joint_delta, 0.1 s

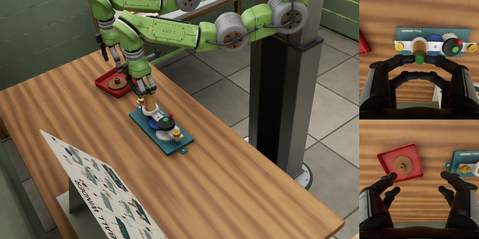R joints 9 -19 78 51 124 143 24, 483 -264 1000, 0 0 -100, 0 100 0, 90, tips 18 -53 146, 18 53 147, -18 53 146, -18 -53 146. L joints -30 5 57 46 53 -138 -7, 499 -46 988, 0 0 -100, -1 100 0, 12, tips 19 15 130, 18 -14 130, -18 -6 127, -18 6 127. Torso joints 807. Base. Camera 903 921 1780, -36 -65 -67, -83 56 -10

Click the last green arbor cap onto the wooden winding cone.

R500500500500500500500501t500500500i500500500m500501500r500500500 L500498500502500500500488t499490495i502516491m500508495r500491495 B500500500
